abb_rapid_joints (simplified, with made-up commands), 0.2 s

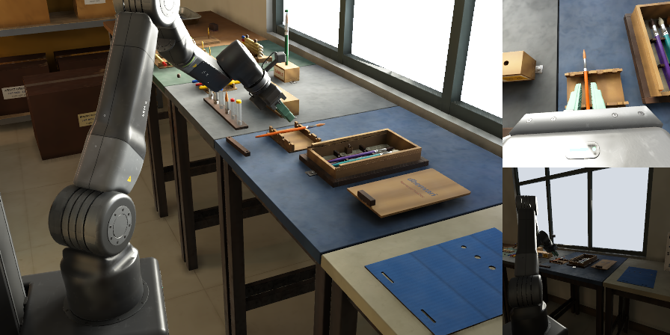R joints -54 42 81 -47 37 77, 561 445 69, 62 11 -77, 17 -98 0, 17. Torso joints 281. Base. Camera 158 -925 617, 19 88 -44, 97 -22 -2
MoveAbsJ [-53.8,41.6,80.5,-46.9,37.0,77.0], v10, fine, tool0;
g_MoveTo 16.8;
Set_torso [281.2];
Set_base [0.0,0.0,0.0];

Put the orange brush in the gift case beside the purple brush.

MoveAbsJ [-53.2,43.1,79.8,-47.4,36.1,77.3], v80, fine, tool0;
g_MoveTo 23.8;
Set_base [0.0,0.2,0.0];
